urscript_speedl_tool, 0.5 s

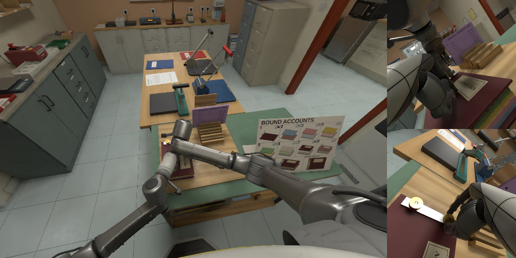R -64 661 513, 0 100 0, -3 0 100, 8, tips 16 34 134, 21 69 135, 7 48 67, -11 46 60. L -80 672 393, 14 82 56, -20 57 -80, 0, tips 22 -47 87, 19 -51 134, 7 -47 80, -11 -43 71. Base. Head -10 48. Camera 1602, 0 74 67, 100 0 0

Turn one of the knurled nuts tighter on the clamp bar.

speedl(in_tool([0.000, 0.001, -0.001, 0.00, 0.00, 0.00]), a=5) # right
rq_move(227) # right
set_thumb([-0.007, -0.064, 0.025]) # right
set_index([0.000, 0.063, 0.026]) # right
set_middle([0.000, 0.000, 0.000]) # right
set_ring([0.000, 0.000, 0.000]) # right
speedl(in_tool([0.000, 0.000, 0.000, 0.00, 0.00, 0.00]), a=5) # left
rq_move(255) # left
set_thumb([0.000, 0.000, 0.000]) # left
set_index([-0.001, -0.003, 0.000]) # left
set_middle([0.000, 0.000, 0.000]) # left
set_ring([0.000, 0.000, 0.000]) # left
set_base([0.000, 0.000, 0.000])
set_head([0.00, 0.00])
